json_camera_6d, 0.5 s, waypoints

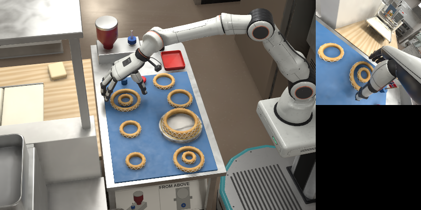R -140 -47 2022, -2 70 71, -97 15 -18, 136, tips 22 -17 175, 29 150 176, 6 150 177, -17 151 172, -40 146 146. Base. Camera 2384, 1 -70 -71
{"arm": {"position": [-0.140, -0.047, 2.022], "rotation": [0.238, 0.695, -0.678, -0.971, 0.154, -0.182], "gripper": 0.136, "thumb": [0.022, -0.017, 0.175], "index": [0.029, 0.150, 0.176], "middle": [0.006, 0.150, 0.177], "ring": [-0.017, 0.151, 0.172], "little": [-0.040, 0.146, 0.146]}, "base": [0.000, 0.000, 0.000]}

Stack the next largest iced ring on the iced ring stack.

{"arm": {"position": [-0.141, -0.036, 2.033], "rotation": [0.238, 0.695, -0.678, -0.971, 0.154, -0.182], "gripper": 0.136, "thumb": [0.022, -0.013, 0.177], "index": [0.029, 0.147, 0.178], "middle": [0.006, 0.147, 0.178], "ring": [-0.017, 0.146, 0.172], "little": [-0.040, 0.142, 0.148]}, "base": [0.000, 0.000, 0.000]}
